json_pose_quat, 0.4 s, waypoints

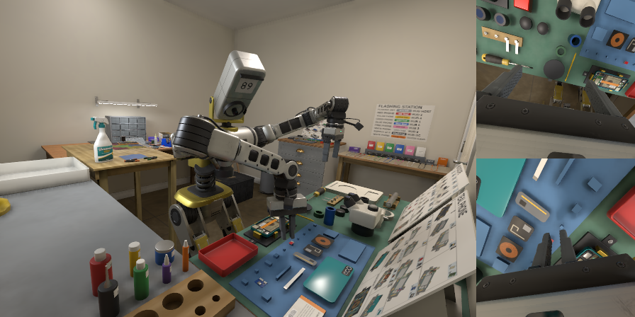R 435 -119 56, 14 4 -99, -68 -72 -13, 16. L 419 228 257, 0 0 -100, 0 -100 0, 110. Base. Camera 707 -707 430, -63 75 -22, 76 65 6
{"right": {"position": [0.435, -0.119, 0.056], "rotation": [0.045, -0.926, 0.369, -0.059], "gripper": 0.016}, "left": {"position": [0.419, 0.228, 0.257], "rotation": [0.000, -1.000, -0.001, 0.000], "gripper": 0.110}, "base": [0.000, 0.000, 0.000]}

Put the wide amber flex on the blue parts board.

{"right": {"position": [0.369, -0.043, 0.056], "rotation": [0.078, -0.792, 0.604, 0.038]}, "left": {"position": [0.420, 0.229, 0.257]}}
